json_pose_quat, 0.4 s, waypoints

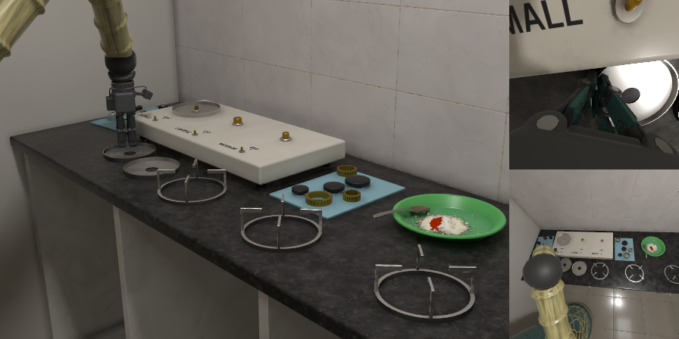R 701 -34 21, -1 0 -100, -53 -85 0, 5. Base. Camera -443 -1576 597, 69 64 -34, 67 -74 -2
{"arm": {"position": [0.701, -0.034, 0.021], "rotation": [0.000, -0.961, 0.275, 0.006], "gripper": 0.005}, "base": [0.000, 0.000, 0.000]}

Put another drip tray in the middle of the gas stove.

{"arm": {"position": [0.696, -0.033, 0.045], "rotation": [0.000, -0.961, 0.275, 0.005], "gripper": 0.000}}
